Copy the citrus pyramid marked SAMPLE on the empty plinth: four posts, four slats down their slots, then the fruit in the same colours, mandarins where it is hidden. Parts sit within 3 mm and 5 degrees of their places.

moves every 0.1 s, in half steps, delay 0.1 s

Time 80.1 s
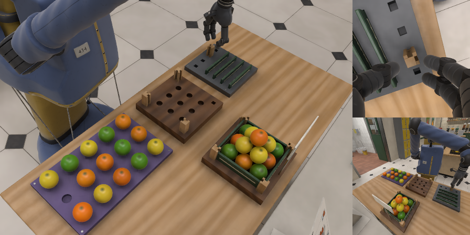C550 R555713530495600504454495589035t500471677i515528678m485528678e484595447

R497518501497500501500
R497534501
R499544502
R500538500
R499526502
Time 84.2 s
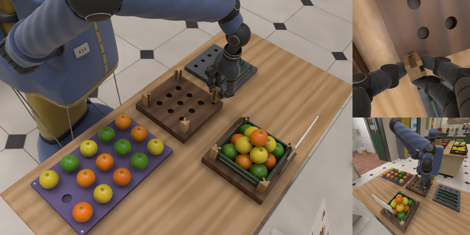C550 R554714456495600503454495589009t500484676i515521679m485510675e461591406

R501506498506508506500
R501506503
R500508504
R500508504
R499508502
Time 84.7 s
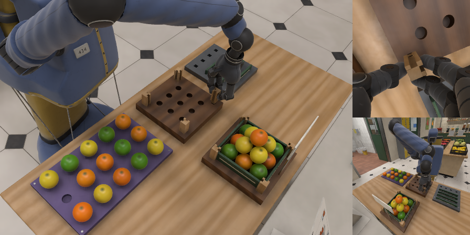C550 R554716456492599507459490591009t500484676i515521679m485510675e463594403

R499508502
R499508502
R499508502
R499508502
R498508503
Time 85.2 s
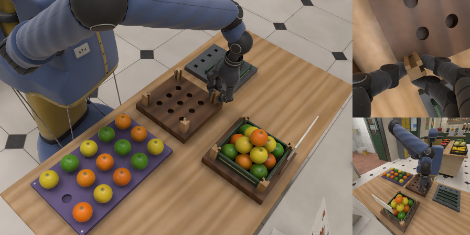C550 R554719456492599507459490591009t500484676i515521679m485510675e464596403

hold
R501500503
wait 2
R499498502t500505498i500489496
R499496502t500502499i500496499
R499492502t500499500i500501500m500501500
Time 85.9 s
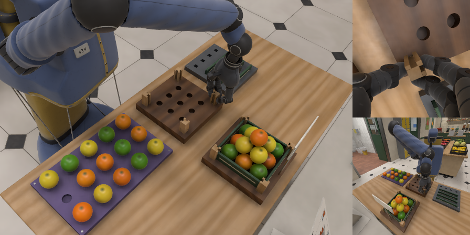C550 R554720456492599507459490591010t500483676i515521679m485510675e465597402

R501486503t500498500i500502500m500503500
R501472503t500497500i500503500m500504500
R500460504t500496500i500504500m500505501e489482512
R499450513500498500500t500493500i500505500m500510502e487476518
R501450526500496500500i500502499m500510502e494478527
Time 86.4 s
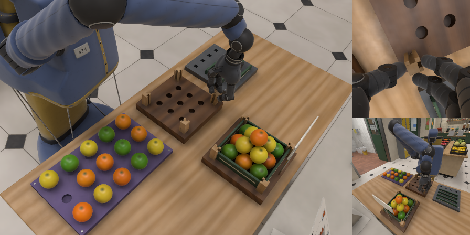C550 R554714456492599507458490590018t500479676i515525679m485514676e462592405

R506464559498490499500i500499499m500508502e509482542
R509482590497484498500t500498500m500505501e526490556
R511500612496478495500e536496566
R511514619497474494500e541500569
R510524621497472494500e545506571
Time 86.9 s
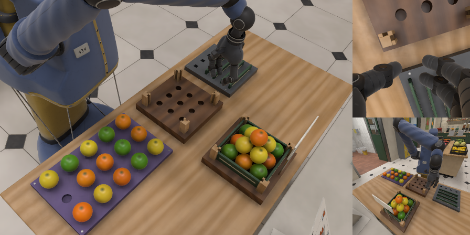C550 R556708473493600504448493585029t500474676i515526678m485524678e466589416

R509528618497472494500m500501500e545510571
R509530615498472495500e543512570
R509530611499474493500e540514568
R506526595498480495500e534516558
R505520576500486496500e527516545
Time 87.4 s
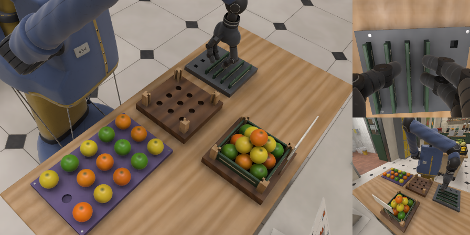C550 R559717506498600500427499568029t500474677i515526678m485525678e478591441

R504512550502492497500e519512527
R501508531501496498500
R499502513
hold
hold
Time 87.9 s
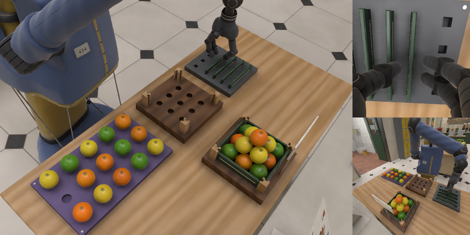C550 R560720515499600499423500564029t500474677i515526678m485525678e481592445

R499504502t500504500i500496500m500496500
R500512504t500505500i500495500
R501522503i500495500m500496500
R499526502501500498500t500501500i500499500m500500501
R497524501t500503499i500498499m500497499
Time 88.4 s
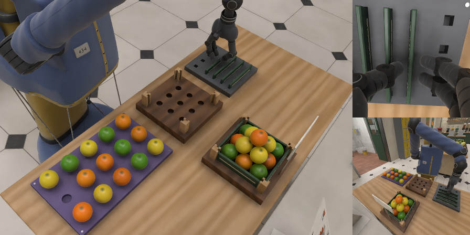C550 R561724516499600500423500564021t500478676i515521678m485521678e483595445

R497518501t500502500i500498500m500497500
R499510502t500503499m500497499
R499504502t500505498i500495499m500496499
Rt500501500i500499500m500499500
R497500501t500503499i500498499m500497499
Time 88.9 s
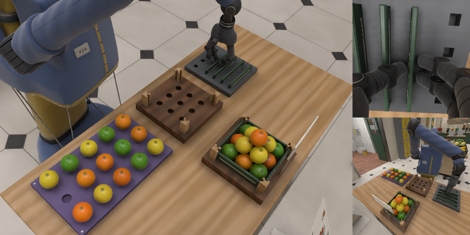C550 R561727516500600500423500564015t500481675i515519678m485519677e484597444

Rt500498501i500500501m500501500
R499498502t500498501i500501501m500501501
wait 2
Rt500504501i500495500m500495500
hold
Rt500505500i500494500m500495500
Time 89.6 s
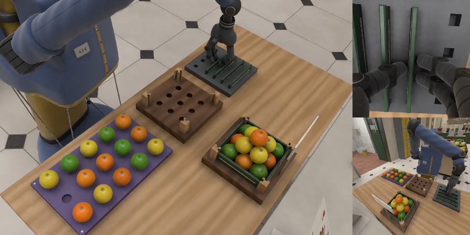C550 R560728515500600500423500564012t500482677i515516678m485517678e485597444

Rt500506500i500494500m500495500
Rt500503500i500494500m500495500
Rt500501499i500498499m500499499
Rt500506497i500495497m500496498
Rt500513494i500491495m500492496
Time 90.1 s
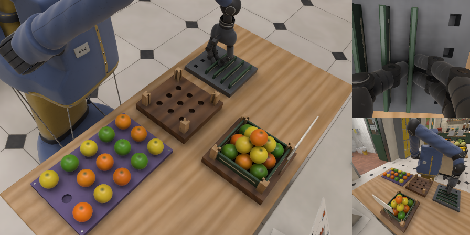C550 R560727515500600500423500564005t500485678i515512679m485513679e484597444

Rt500516493i500489495m500489496
hold
R499494502
R499486502
R499474502
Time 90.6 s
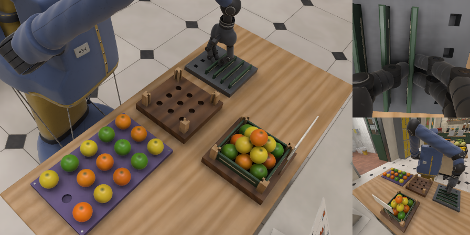C550 R560727516500600500423500564003t500487676i515512678m485512678e484596444

R497462501
R491456492500502500500e479478497
R480456475500510500500e471476479
R463460447499522502500e465480448
R446468421501536503500e457486414
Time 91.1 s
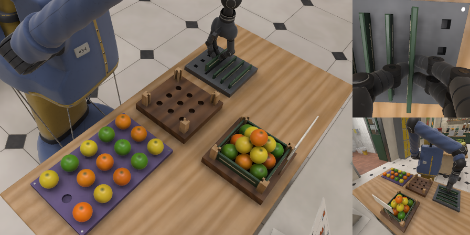C550 R559718513500600500425500566003t500487676i515512678m485512678e479591442

R433476403502548501500e449490391
R425480396502558501500e442498383
R425482396501564503500e439504383
R425484396501566503500e435508388
R429482398501568503500e430508392
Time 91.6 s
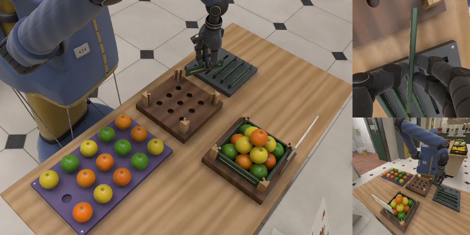C550 R539712486501600502468498595003t500487676i515512678m485512678e460589407

R428482400503568504500e424510398
R428482400501568503500e420512402
R427484397501568503500e411516406
R427482397501564503500e403518411
R427482397502560501500e398518420
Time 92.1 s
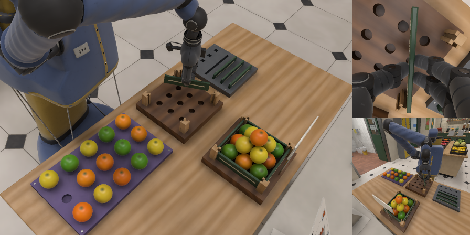C550 R522708461502600503523496597003t500487676i515512678m485512678e441592385

R432484404499552502500e404516430
R442486419499540502500e419516445
R459490442499528502500e439514461
R476494466499516502500
R486498483497508501500
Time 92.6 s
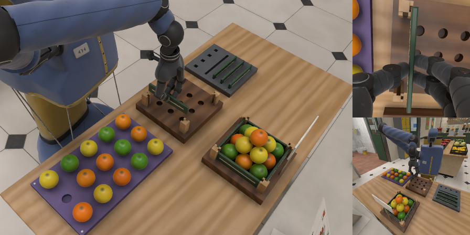C550 R505705437504600504562494578003t500487676i515512678m485512678e416597367

hold
hold
R499498502499500502500
R499498502
hold
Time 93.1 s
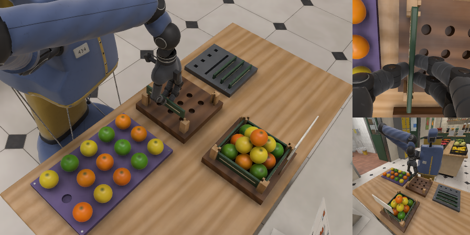C550 R504705435504600503564495577003t500487676i515512678m485512678e415597367

hold
R500496504
hold
R500496504
hold
hold
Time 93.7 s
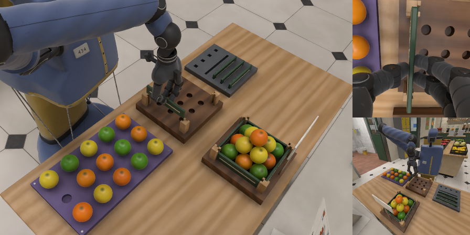C550 R504705436503600503564496577003t500487676i515512678m485512678e415596367

hold
R500502504499500502500
R501504507500502504500
R502506505500502504500
R501508503
R499508502
R499506502
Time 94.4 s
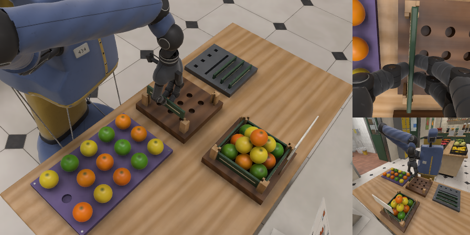C550 R505707436501600503565497576003t500487676i515512678m485512678e418597368

R502504501t500514494m500489495
R502502501
R502502501
R501504503
R498506503498500499500
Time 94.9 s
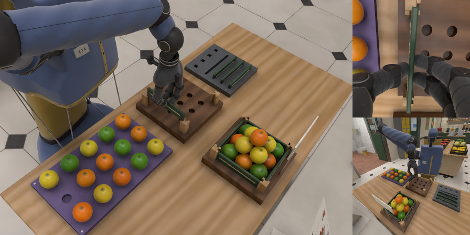C550 R505708436501600503565497576003t500487676i515512678m485512678e419598367

R498508503497500496500
R498506503496500495500
R498506503
hold
hold
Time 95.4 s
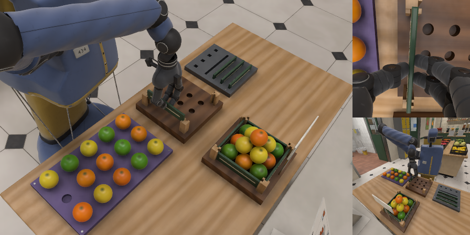C550 R505710436503600501565497576003t500487676i515512678m485512678e419598367

hold
R499502502500498500500
R499510502e502504497
R499522502e507508495
R499530502e512516491
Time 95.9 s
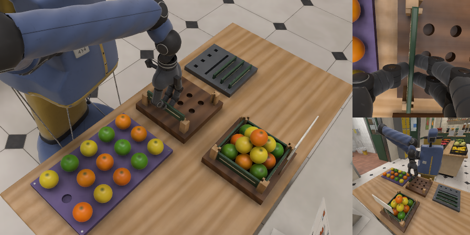C550 R505712436503600501564497577003t500487676i515512678m485512678e420598367

R499532502e513520489
R499530502e512518491
R499520502
R498510503
R498502503
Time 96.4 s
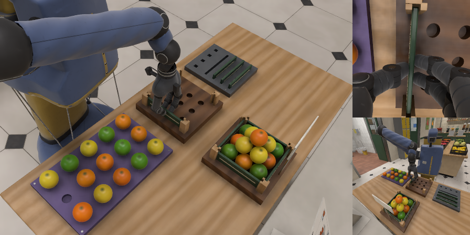C550 R505720436503600501564498577003t500487676i515512678m485512678e423601366

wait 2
Rt500507497i500494498m500494498
R501496503t500499500i500499500m500499500
R499492502t500498500i500502500m500502500
R499488502t500498500i500503500m500503500
R499478502t500497500i500504500m500504500
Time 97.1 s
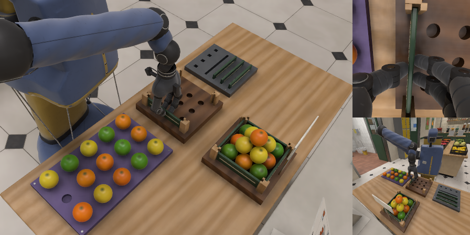C550 R505720436503600501564497577006t500484677i515513678m485513678e423602365

R502468505t500495500i500505500m500505500
R511466518500494500500t500496500
R525470533499486502500
R547482559499474502500e557478546
R568494579500462500500i500501500e580480561
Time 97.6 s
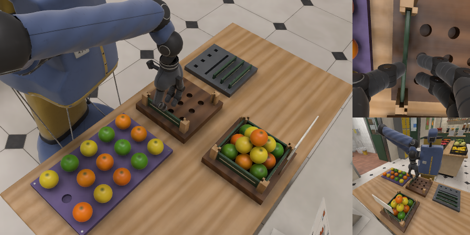C550 R507713439503600501560498580016t500480677i515518678m485518678e424598369

R578504594500448500500e598486571
R582508599500440500500e601492578
R584508600498434499500e597494584
R580508598498432499500e591496588
R579508597501432498500e584496591
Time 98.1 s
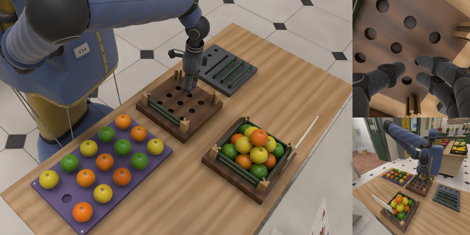C550 R530715464500600501510499599017t500480677i515519678m485519678e454593395

R579508597501432498500e578496594
R580510598499432497500e574500601
R582510599499434497500e568504607
R582510599499436497500e564506610
R579508595499440497500e558508609
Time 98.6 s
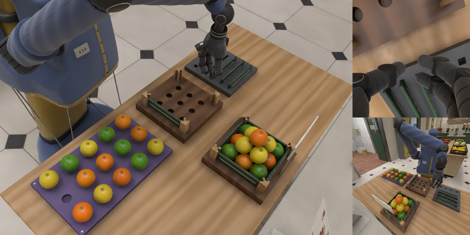C550 R552718490499600500450499587017t500480677i515519678m485519678e474592425

R569506585499452497500e549512596
R557506571500466496500e537514576
R540502548502478497500e524512550
R523500529501488498500
R509498512
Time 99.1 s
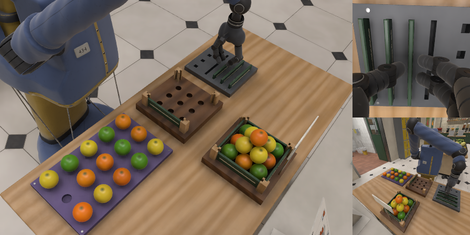C550 R567720508499600499424500565017t500480677i515519678m485519678e482594443

R503498504
R500498500501500498500
hold
hold
hold
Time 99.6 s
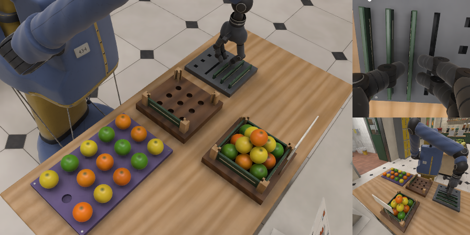C550 R568720509499600500423500564017t500480677i515519678m485519678e483595445

R497498501
R498498499
R498498499
hold
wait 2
R498504503
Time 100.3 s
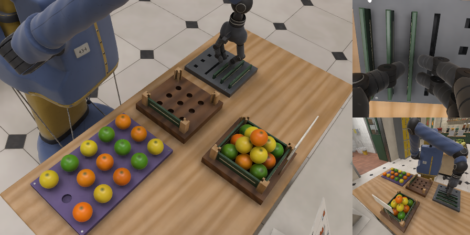C550 R568720509500600500423500564017t500480677i515519678m485519678e483595444

R498512503
R498524503
R499532502
R499528502
R499518502
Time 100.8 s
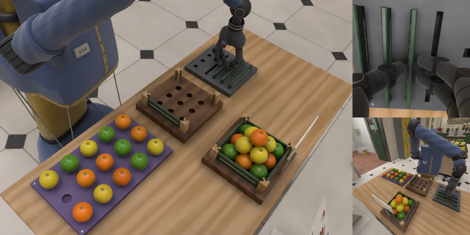C550 R568727509499600500423500564017t500480677i515519678m485519678e486598443

hold
hold
hold
Rt500505500i500494500m500495500
hold
Rt500505500m500495500
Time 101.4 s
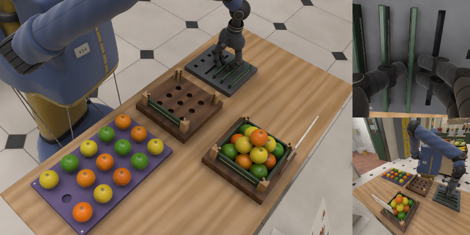C550 R568728509500600500423500564015t500480677i515518678m485518678e486599443

Rt500505500i500494500m500495500
Rt500505500i500494500m500495500
Rt500500499i500499500m500498500
R497494501t500506497i500496497m500496498
R497488501t500512494i500492495m500492496
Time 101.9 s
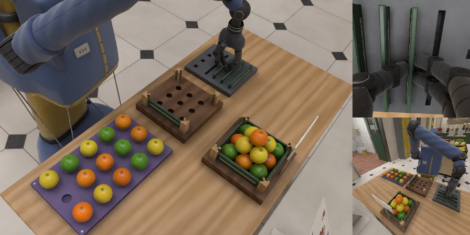C550 R568727509500600500423500564006t500484677i515512679m485512679e486598443

R499476502t500516493i500488495m500490495
R499462502i500489496
R490454497m500490496
R476452486
R452458471e458466465
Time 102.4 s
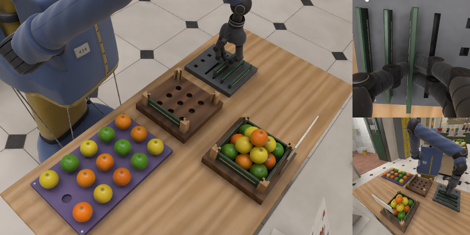C550 R567721509500600500423500564003t500487676i515512678m485512678e483595443

R425462453e446462442
R406466443501500503500e436466423
R400470437503500504500e432472413
R397474438503500504500e429476414
R397474438502500505500e425478417
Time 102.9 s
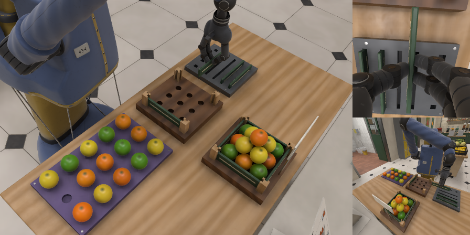C550 R545711494499600501423499564003t500487676i515512678m485512678e463584421

R397474438502500505500e421480421
R397472438502500505500e415484422
R397472438502500505500e411488425
R399476439e410492428
R407482445500500504500e418494438
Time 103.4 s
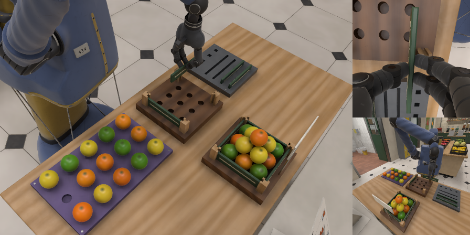C550 R520705479497600503423496564003t500487676i515512678m485512678e443580404

R421490453500500504500e431500447
R444500469e455504461
R470510483e483508477
R487512495e499506490
R496506500
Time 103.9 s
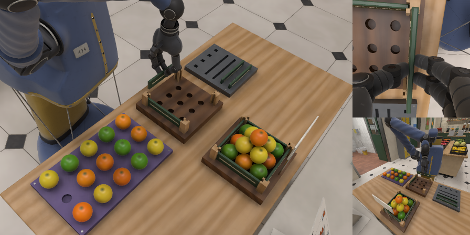C550 R502704468496600503423495564003t500487676i515512678m485512678e428580392

hold
hold
hold
R499500502499500502500
R499502502497500505500
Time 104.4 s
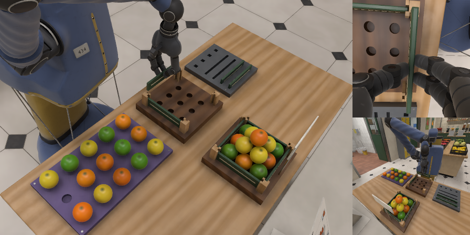C550 R501705467495600503423494564003t500487676i515512678m485512678e428580392

R499506502497502505500
R501508503
R501508503
R501506503
R500506504
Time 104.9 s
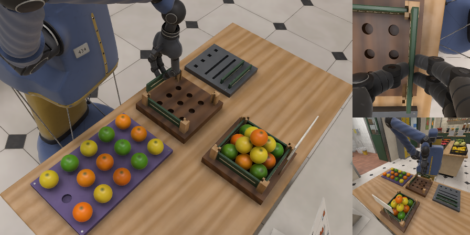C550 R501707467493600502424493565003t500487676i515512678m485512678e431581393

R502504505
R502502505
R500504504
R498506503501500498500
R499506502
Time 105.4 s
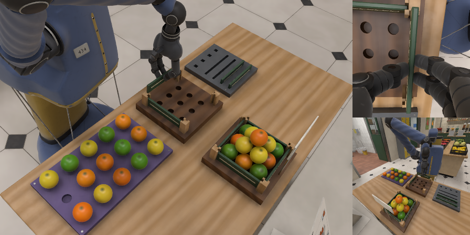C550 R502709468493600502424493565003t500487676i515512678m485512678e432582392

R499506502502500497500
R499508502502500497500
R497506501504500497500
hold
hold
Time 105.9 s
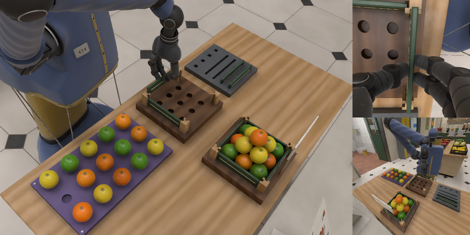C550 R501711468495600504424493564003t500487676i515512678m485512678e432583390

hold
hold
R501498503
hold
R503498504
hold
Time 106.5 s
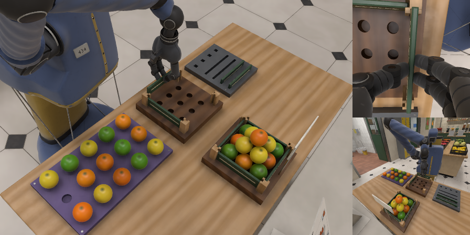C550 R502711468495600505424493564003t500487676i515512678m485512678e432584389

hold
hold
R496504503498500499500t500513494i500489495m500489495
R496510503e504498505
R498522503498500499500
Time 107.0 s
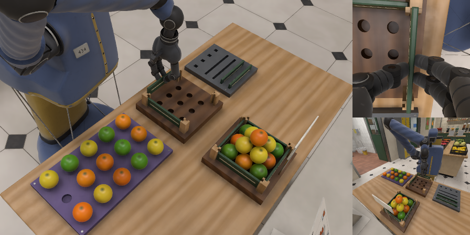C550 R502712468495600504424494564003t500487676i515512678m485512678e432584390

R499530502
R499534502
R499528502
R498520503
R498510503
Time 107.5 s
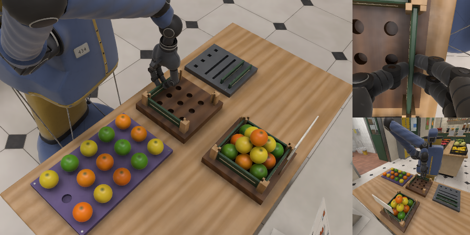C550 R502720468495600504424494564003t500487676i515512678m485512678e437587389

R499502502
hold
hold
Rt500507498i500494498m500494498
R499496502t500499500i500499500m500499500
R499492502t500498500i500501500m500501500
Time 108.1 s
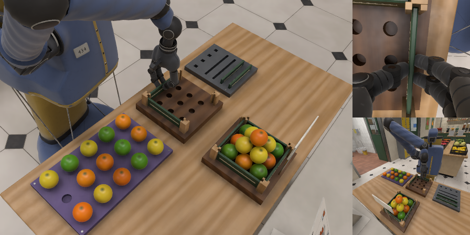C550 R502720468496600504424494564004t500486677i515512678m485512678e437587389

R501488503t500498500i500503500m500503500
R501478503t500497499i500504499m500504499
R500468504t500496500i500506500m500505500e480486507
R508456507
R520452514
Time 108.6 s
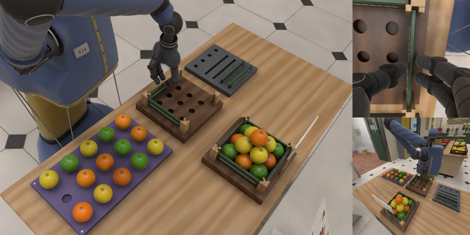C550 R502715468496600504424494564013t500481676i515517678m485517678e435585390

R553460528m500502500
R586474544498498499500e559490558
R608494554m500501500e581496576
R614506558497500498500
R614518558
